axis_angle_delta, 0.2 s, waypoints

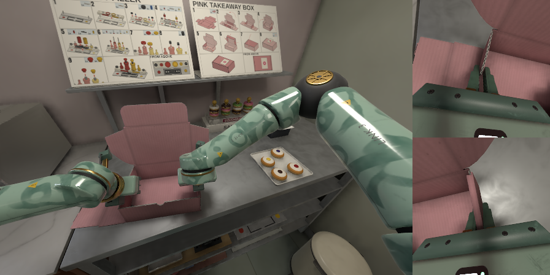R 515 -95 24, 49 -9 -87, -16 -99 1, 9. L 539 125 35, 53 -9 -84, -16 -99 0, 11. Base. Head -18 35. Camera 196 -27 442, 78 -25 -57, -31 -95 0

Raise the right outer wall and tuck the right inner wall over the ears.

right position: 0.2 -0.2 -0.7; rotation: -0.92 -0.16 -0.36 2.4; gripper: 0.7
left position: 0.1 0.0 -0.2; rotation: 0.09 -0.98 0.18 0.1
base: 0.0 0.0 0.0
